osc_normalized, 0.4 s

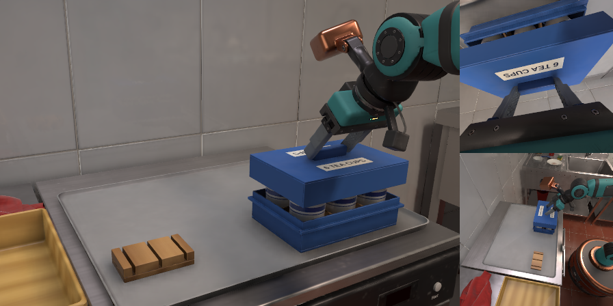R 686 187 992, 60 21 -77, -33 95 0, 70. Camera -2 487 1211, 94 -18 -30, -18 -98 2

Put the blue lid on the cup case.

[0.004, -0.002, -0.057, 0.000, 0.000, 0.000, -0.11]
